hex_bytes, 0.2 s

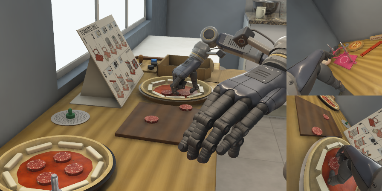R 163 452 1236, 0 100 0, -88 0 -47, 32, tips 15 15 108, 16 79 109, 6 44 74, -10 41 65, -22 39 60. L 102 237 431, -37 91 -17, 69 39 61, 96, tips 15 12 123, 21 -106 124, 4 -106 125, -13 -107 122, -28 -104 102. Base. Camera 1322, 1 35 94, 100 -2 0

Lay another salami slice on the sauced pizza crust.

80180976F800800800A97800800800800800800800800800800800800800800800800800800800800800000800800800800800800800800800800800800800800800800800800
